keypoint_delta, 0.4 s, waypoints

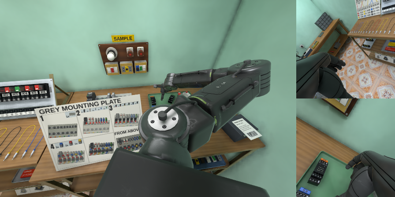R 90 503 574, -13 99 0, 6 0 100, 45, tips 12 0 104, 12 78 105, 5 36 63, -8 34 55, -18 33 50. L -507 242 -214, 0 100 0, 97 0 -26, 81, tips 13 10 103, 18 -89 104, 3 -90 105, -11 -90 102, -24 -88 86. Base. Head -75 43. Camera 1404, 0 68 73, 100 0 0

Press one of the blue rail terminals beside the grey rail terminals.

R662519471525502504536501494t500500500i501500500m500500499r500500499l500500500 L501500500499500499499499499 B500500500
